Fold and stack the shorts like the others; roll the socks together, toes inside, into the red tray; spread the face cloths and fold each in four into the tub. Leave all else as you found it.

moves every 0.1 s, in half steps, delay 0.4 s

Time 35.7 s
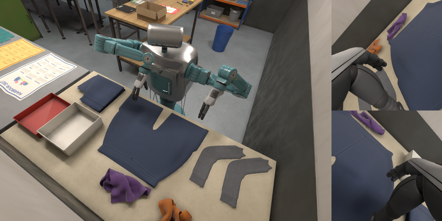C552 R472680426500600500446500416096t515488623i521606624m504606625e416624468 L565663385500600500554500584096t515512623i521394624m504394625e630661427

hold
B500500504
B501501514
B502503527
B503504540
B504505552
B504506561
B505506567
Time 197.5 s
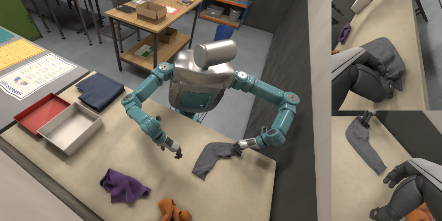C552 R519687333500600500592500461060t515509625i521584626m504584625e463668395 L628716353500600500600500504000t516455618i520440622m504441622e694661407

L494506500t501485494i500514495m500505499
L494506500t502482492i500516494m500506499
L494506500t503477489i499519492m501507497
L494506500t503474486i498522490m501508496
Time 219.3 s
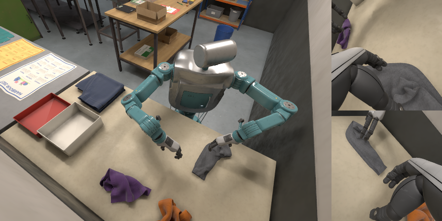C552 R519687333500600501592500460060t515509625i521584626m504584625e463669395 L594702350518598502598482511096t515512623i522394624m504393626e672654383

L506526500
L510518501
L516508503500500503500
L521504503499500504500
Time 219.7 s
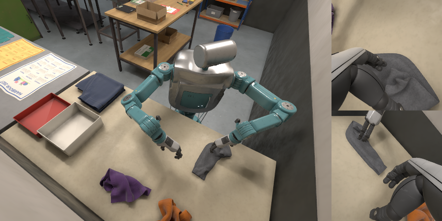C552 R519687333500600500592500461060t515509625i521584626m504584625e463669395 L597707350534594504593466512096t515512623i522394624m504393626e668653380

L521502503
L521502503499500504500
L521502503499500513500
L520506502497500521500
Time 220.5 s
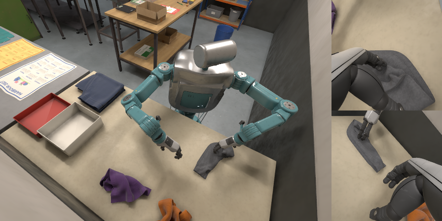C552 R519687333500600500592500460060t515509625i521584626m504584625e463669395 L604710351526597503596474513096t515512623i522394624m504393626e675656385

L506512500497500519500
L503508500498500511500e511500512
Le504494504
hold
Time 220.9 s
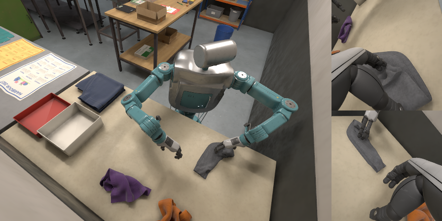C552 R519687333500600500592500461060t515509625i521584626m504584625e463669395 L605713351504600500599496513096t515512623i522394624m504393626e684661394

hold
hold
hold
hold
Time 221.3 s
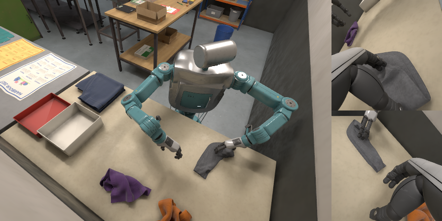C552 R519687333500600500592500461060t515509625i521584626m504584625e463669395 L606715351497600499599504513096t515512623i522394624m504393626e687662397

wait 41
R507502498
R518504495t500501500i500499500m500499500
R533508490500502500500t501504500i500498500m500498500
R544512486500504500500t500501500i500499500
R557516481500506500500t501505500i500497500m500498500
R565518481500506500500t501512499i499492499m500495499
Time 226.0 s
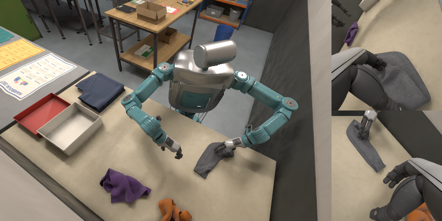C552 R520687333500600501592500461060t515509625i521584626m504584625e463669394 L606715351497600499599503513096t515512623i522394624m504393626e687662397

R570518479499506501500t500502500i500499500m500499500
R570518479497506500500t500509499i500494499m500495500
R567520479499506499500t499496500i500502500m500500501
R568522480500506500500t500499500i500499500m500498500
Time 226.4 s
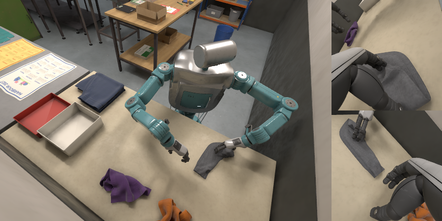C552 R532690329500600501590500457051t515515625i521580626m504581625e471670389 L606715351497600499599503513096t515512623i522394624m504393626e687662397

R568524480500508500500
R567526482497508500500t500501500i500498500m500497500
R563532486497510500500t500505500i500497500m500498500e542504489
R559536491500512500500t500502500i500498500
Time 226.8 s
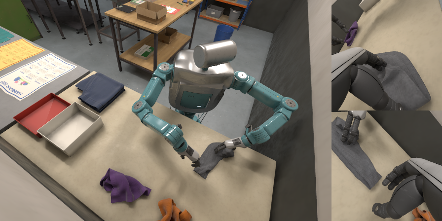C552 R544694325500600501589500454044t515518624i521577625m504578625e479671386 L606715351497600499599503513096t515512623i522394624m504393626e687662397

R553536494500512500500t500505500i500497500m500498500
R544538496500512500500t501512498i500492499m500495499
R528538498500510500500t500501500i500499500m500499500
R514538499500508500500i500501500m500499500
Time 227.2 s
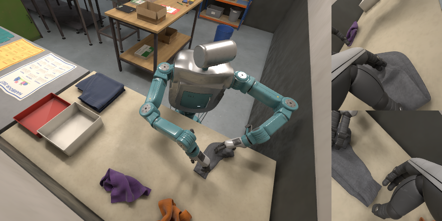C552 R560701321499600500585501447041t515520624i521575625m504576625e492672382 L606715351497600499599503513096t515512623i522394624m504393626e687662397

R506534500t499494501i500503501
R501526499i500501500
R500516500
R499510501
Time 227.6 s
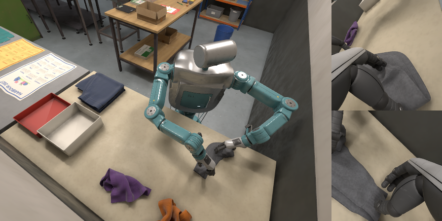C552 R567709321499600501580501441034t516524624i521572625m504574625e497675382 L606715351497600499599503513096t515512623i522394624m504393626e687662397

hold
hold
hold
hold
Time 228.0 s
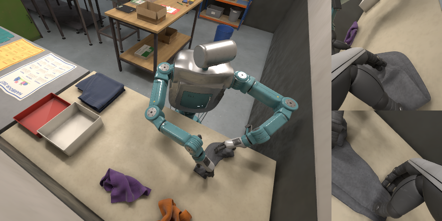C552 R567713321499600501580501440038t515521624i521573625m504573625e497677382 L606715351497600499599504513096t515512623i522394624m504393626e687662397

hold
R500502500
hold
R500504500
R500504500
R500504500
R500504500
hold
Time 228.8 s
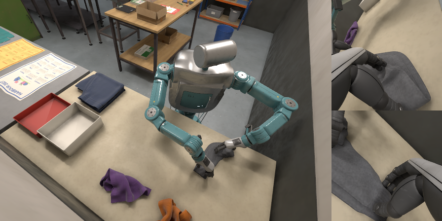C552 R567714321499600501580501440038t515521625i521573625m504573625e497678383 L606715351497600499599504513096t515512623i522394624m504393626e687662397

hold
hold
hold
R501502499
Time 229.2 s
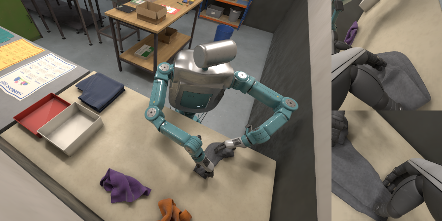C552 R567714321499600501580501440038t515521625i521573625m504573625e497678383 L606715351497600499599504513096t515512623i522394624m504393626e687662397

L501500501t500497501i499503501m500504500
R500502500 L504500501
L506500500t500495501i500506501m500504499
R500502500 L507500501t500496501i500503501m500499500
R500504500 L507500501t500487502i500507502m500502500
L507500501t500496500i500504500m500504500
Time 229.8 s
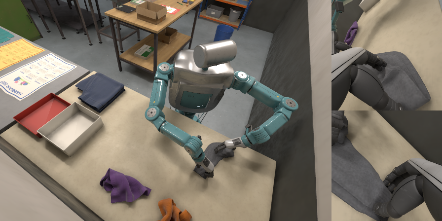C552 R567715320499600501580501440038t515521625i521573625m504573625e497678383 L606715351497600499599504513096t515511623i521395625m504395626e687662397

L507500501t500496500
L507500501t500500499m500505500
R500502500 L507500501t500497499i500502499m500505500
L507500501t500496500i500504500m500505500
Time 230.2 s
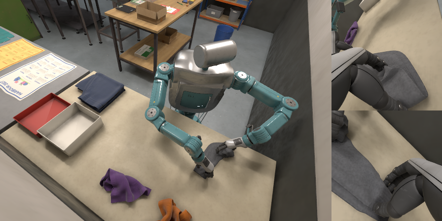C552 R567715320499600501580501440038t515521625i521573625m504573625e497679383 L607715351497600499599504513089t516503625i521401626m504397625e687662398

R500504500t500499500 L507500501t499495500i500505500m500505500
L506500500t499496500i500505500m500505500
L506500500t500495500i500505500m500505500
L507500501t500495500i500505500m500505500
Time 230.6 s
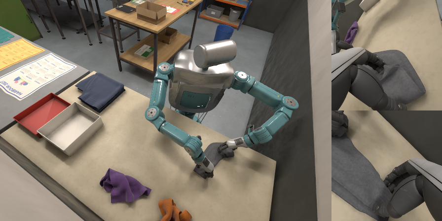C552 R567715320499600501580501440038t515521624i521573625m504573625e497679383 L609715352497600499599504513079t516499624i521405625m504404625e688662399

L507500501t500495500i500505500m500505500
L507500501t500495500i500505500m500505500
L507500501t500496500i500505500m500505500
L507500501t500496500i500505500m500505500
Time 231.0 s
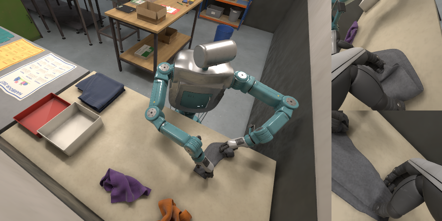C552 R567715320499600501580501440038t515520624i521573625m504573625e497679383 L610715352497600499599504513068t515494624i521411625m504410625e689662400

Rm501500500 L506500500t500496500i500505500m500505500
L506500500t500496500i500505500m500505500
L507500501t500496500i500505500m500505500
L507500501t500496500i500505500m500505500
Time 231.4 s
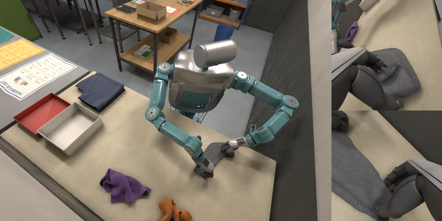C552 R567715320499600501580501440038t515520624i521573625m504573625e497679383 L612714352497600499599504513057t515489624i521417625m504416625e690662401

L507500501t500496500i500505500m500505500
L507500501t500496500i500505500m500505500
Rm499500501 L507500501t500493500i500505500m500505500
L506500500t500496500i500505500m500505500
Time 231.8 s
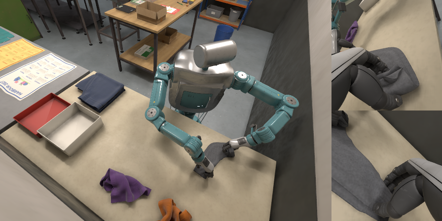C552 R567715320499600501580501440038t515520624i521573625m505573625e497679383 L613714352497600499599504513048t515485624i521422625m504421625e690662402

L506500500t500493500i500505500m500505500
L507502501t500496500i500505500m500505500
Lt500496500i500505500m500505500
L503500500t500496500m500504500
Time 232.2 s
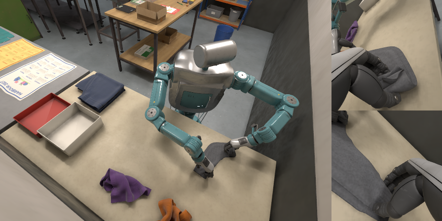C552 R567715320499600501580501440038t515520624i521573625m504573625e497679383 L614714352497600499599504513037t515479624i521428625m504427625e691662403

Lt501491498i500506498m500503499
Rm500500499 Lt500499500i500501500m500501500
Lt500496499i500503499m500502499
Lt501489497i500508498m500505499
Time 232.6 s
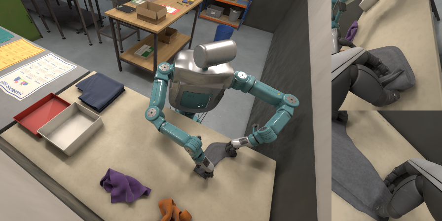C552 R567715321499600501580501440038t515520624i521573625m504573626e497679383 L616714353497600499599504513026t515474624i521433626m504433625e691662404

Lt500499500i501500500m500501500
Lt499503501i500497501m500499501
Lt499507502i500494502m500497501
Lt499506501i500497501
Lt500502500i500499500
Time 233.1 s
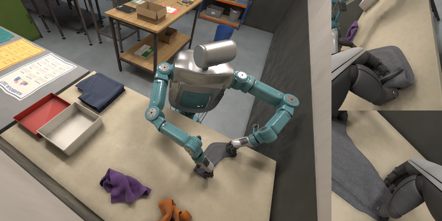C552 R567715321499600501580501440038t515520624i521573625m504573625e497679383 L616714352497600499599504513013t516466623i521439624m504437624e691662404

Li500501500
Lt500499500
Lt500499500
hold
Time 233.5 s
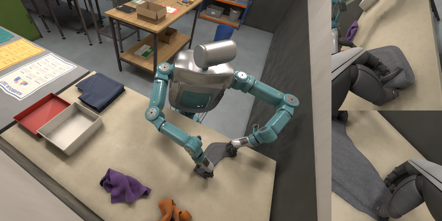C552 R567715321499600501580501440038t515520624i521573625m504573625e497679383 L616714352497600499599504513023t515473624i521435626m504434625e691662404

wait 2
R499494499t501498499
R497484500i500501500m500501500
R496462502t500498500
R490446505500498500500t500498500i500502500m500503500
R475446510500488500500i500502500
R457454512500478500500t500498500i500503500m500503500
R440460516500476500500i500502500
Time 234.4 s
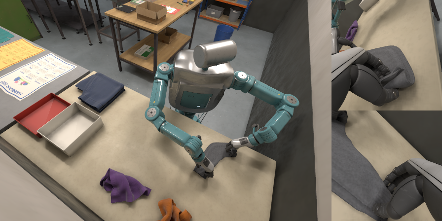C552 R567714320499600501580501440039t516519624i521574625m504573625e497678383 L616714352497600499599504513023t515472624i521435626m504434625e691662404

R430466518500476500500t500498500i500502500m500502500
R426470520500478500500
R425472521501480499500t500498500i500502500m500502500
R423476523501478499500i500502500
